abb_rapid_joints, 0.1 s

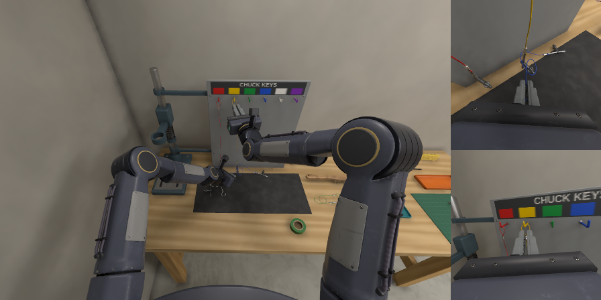R joints -15 41 2 97 2 -47 158, 693 -41 406, 97 24 8, 25 -97 0, 5. L joints 0 74 14 77 8 -5 123, 656 -35 37, 54 -49 -68, -67 -74 0, 4. Torso joints 574. Base. Head 0 44. Camera 57 0 793, 72 0 -69, 0 -100 0
T_ROB_R: MoveAbsJ [-15.0,40.9,2.0,96.8,2.2,-47.3,157.9], vmax, fine, tool0;
T_ROB_R: g_MoveTo 4.6;
T_ROB_L: MoveAbsJ [0.1,73.7,14.3,77.5,8.0,-4.7,123.3], vmax, fine, tool0;
T_ROB_L: g_MoveTo 3.7;
Set_torso [574.3];
Set_base [0.0,0.0,0.0];
Set_head [0.1,43.6];

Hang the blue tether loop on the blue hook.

T_ROB_R: g_MoveTo 0.0;
T_ROB_L: MoveAbsJ [-0.7,70.6,13.6,81.3,8.8,-4.6,123.4], vmax, fine, tool0;
T_ROB_L: g_MoveTo 0.0;
Set_head [0.1,43.5];
